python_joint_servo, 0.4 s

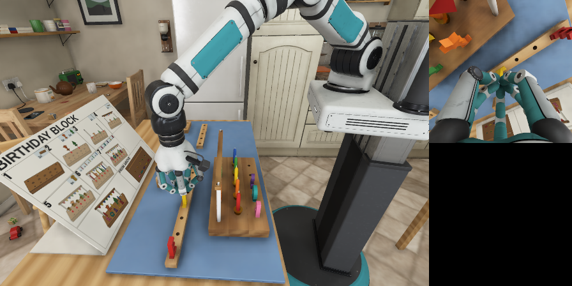R joints -44 53 74 2 55 31, 516 455 88, -5 -1 -100, 98 21 -5, 8, tips 0 -15 142, 9 -4 141, 6 8 141, -6 8 141, -9 -4 141. Torso joints 766. Base. Camera 311 825 473, 25 -83 -51, -96 -27 -2
arm.servo_j([-0.772, 0.927, 1.291, 0.035, 0.966, 0.540])
arm.gripper.move(0.008)
arm.move_thumb(0.000, -0.015, 0.142)
arm.move_index(0.009, -0.004, 0.141)
arm.move_middle(0.006, 0.008, 0.141)
arm.move_ring(-0.006, 0.008, 0.141)
arm.move_little(-0.009, -0.004, 0.141)
torso.move(0.766)
base.move(0.000, 0.000, 0.000)

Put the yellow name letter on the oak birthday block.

arm.servo_j([-0.772, 0.958, 1.286, 0.036, 0.939, 0.539])
arm.gripper.move(0.026)
arm.move_thumb(0.000, -0.021, 0.146)
arm.move_index(0.020, -0.007, 0.146)
arm.move_middle(0.012, 0.017, 0.146)
arm.move_ring(-0.013, 0.018, 0.146)
arm.move_little(-0.020, -0.007, 0.146)
